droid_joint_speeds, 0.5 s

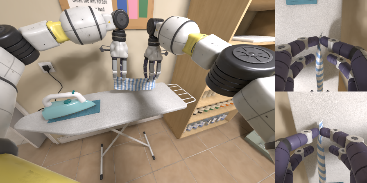R joints 109 -14 -94 27 -73 102 14, 843 86 1019, 0 0 -100, -88 -47 0, 0, tips 29 -16 234, 29 8 234, -29 36 234, -29 -36 234. L joints -62 147 82 83 -70 107 78, 725 313 1053, -6 11 -99, 88 47 0, 0, tips 29 8 232, 29 -16 231, -29 -31 235, -29 31 234. Torso joints 473. Camera 159 22 1355, 79 20 -58, 25 -97 0

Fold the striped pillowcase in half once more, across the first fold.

[0.00, 0.00, 0.00, 0.00, 0.00, 0.00, 0.00, 1.00, 0.000, 0.000, 0.000, 0.000, 0.000, 0.000, 0.000, 0.000, 0.000, 0.000, 0.000, 0.000, 0.00, 0.00, 0.00, 0.00, 0.00, 0.00, 0.00, 1.00, 0.000, 0.000, 0.000, 0.000, 0.000, 0.000, 0.000, 0.000, 0.000, 0.000, 0.000, 0.000, 0.000]
